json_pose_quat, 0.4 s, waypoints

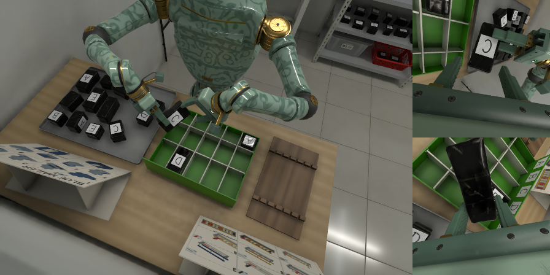R 549 -20 181, 2 58 -81, 59 65 48, 46. L 518 78 237, 0 -70 -72, 0 -72 70, 68. Base. Camera 937 265 880, -47 -15 -87, -37 93 4
{"right": {"position": [0.549, -0.020, 0.181], "rotation": [0.086, -0.296, -0.905, -0.294], "gripper": 0.046}, "left": {"position": [0.518, 0.078, 0.237], "rotation": [0.376, 0.927, 0.001, -0.001], "gripper": 0.068}, "base": [0.000, 0.000, 0.000]}

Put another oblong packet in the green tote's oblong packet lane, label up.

{"right": {"position": [0.545, 0.010, 0.197], "rotation": [0.012, -0.039, -0.926, -0.375], "gripper": 0.043}, "left": {"rotation": [0.375, 0.927, 0.000, 0.000]}}
